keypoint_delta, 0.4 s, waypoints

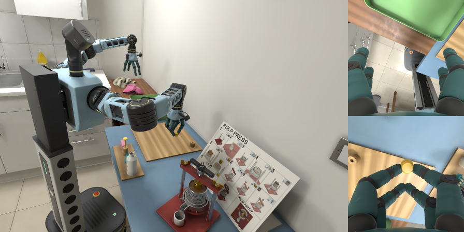R 49 519 864, 1 100 0, -75 1 -66, 12, tips 19 -12 130, 19 17 130, -19 4 131, -19 -7 130. L -274 376 1425, 0 100 0, 75 0 -66, 112, tips 19 66 131, 19 -66 131, -19 -66 131, -19 66 131. Base. Camera 1508, 4 45 89, 100 -10 0

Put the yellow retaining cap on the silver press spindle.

R545420346491500492509500508t500512495i500478489m500477486r500522487 L500500500 B500500500
